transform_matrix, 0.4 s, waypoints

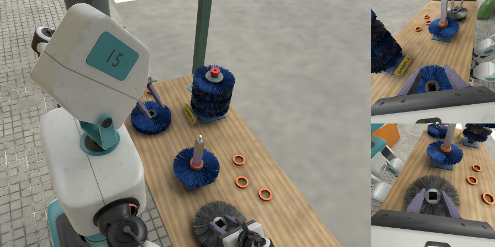R 378 -201 61, 0 71 -71, 100 0 0, 51. L 368 355 107, 30 -64 -71, -90 -43 0, 75. Base. Camera 15 -522 1078, 34 58 -74, 89 -45 6
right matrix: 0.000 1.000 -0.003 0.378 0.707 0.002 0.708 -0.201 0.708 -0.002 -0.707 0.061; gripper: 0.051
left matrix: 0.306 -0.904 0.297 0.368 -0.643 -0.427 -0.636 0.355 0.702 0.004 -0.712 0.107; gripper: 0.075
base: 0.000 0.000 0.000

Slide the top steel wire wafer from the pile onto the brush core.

right matrix: 0.000 1.000 -0.004 0.378 0.707 0.003 0.707 -0.201 0.707 -0.002 -0.707 0.061; gripper: 0.041
left matrix: 0.297 -0.907 0.298 0.364 -0.640 -0.421 -0.643 0.396 0.709 0.000 -0.706 0.102
